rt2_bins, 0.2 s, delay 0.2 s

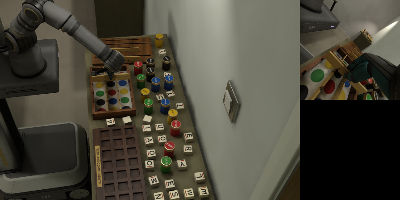R 397 -137 79, 0 4 -100, 2 100 4, 0, tips 13 32 104, 17 45 105, 3 45 105. Base. Camera 338 -1231 1139, 14 66 -74, 98 -18 3

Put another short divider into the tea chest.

0 128 128 123 128 128 128 255 128 128 128 128 128 128 128 128 128 128 128 128
